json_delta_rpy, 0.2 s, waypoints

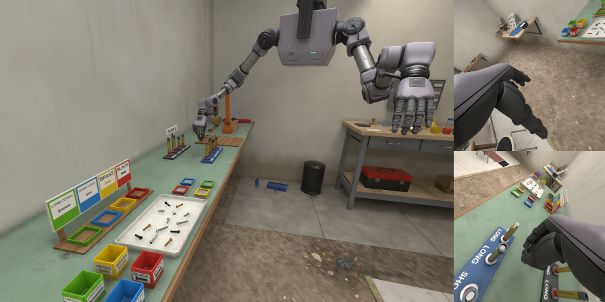R 337 -494 124, 0 -1 -100, 94 33 0, 12, tips 15 33 124, 22 59 126, 5 60 126, -12 41 59, -27 39 54. L 592 425 353, 0 0 -100, -100 0 0, 96, tips 15 12 123, 26 -105 124, 5 -106 125, -16 -106 122, -40 -102 103. Base. Camera 1376 327 464, -81 -50 -31, -53 85 2

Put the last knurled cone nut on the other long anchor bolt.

{"right": {"position": {"x": 7.4, "y": 10.8, "z": 9.0}, "rotation": {"roll": 0.4, "pitch": 0.3, "yaw": 16.0}, "grip": 0.00, "thumb": {"thumb_x": 0.6, "thumb_y": 6.3, "thumb_z": -1.6}, "index": {"index_x": 0.0, "index_y": -3.4, "index_z": -1.1}, "middle": {"middle_x": 0.0, "middle_y": -3.0, "middle_z": -2.0}, "ring": {"ring_x": 0.0, "ring_y": 0.7, "ring_z": -0.2}, "little": {"little_x": 0.0, "little_y": 0.0, "little_z": -0.3}}, "left": {"position": {"x": 0.0, "y": 0.2, "z": 0.2}, "thumb": {"thumb_x": 0.0, "thumb_y": -0.1, "thumb_z": 0.0}}}
